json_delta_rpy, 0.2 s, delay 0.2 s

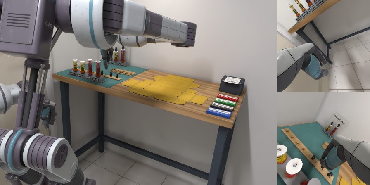R 666 -23 927, 1 0 -100, 100 -1 1, 0, tips 21 48 152, 25 70 154, 9 54 80. L 274 169 688, 0 0 -100, -100 0 0, 20, tips 22 -38 153, 30 -78 154, 6 -78 154. Base. Camera -753 -479 1333, 92 16 -36, 19 -98 6

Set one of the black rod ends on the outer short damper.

{"right": {"position": {"x": -7.6, "y": 43.7, "z": 14.6}, "rotation": {"roll": -0.1, "pitch": -0.9, "yaw": -4.9}}}
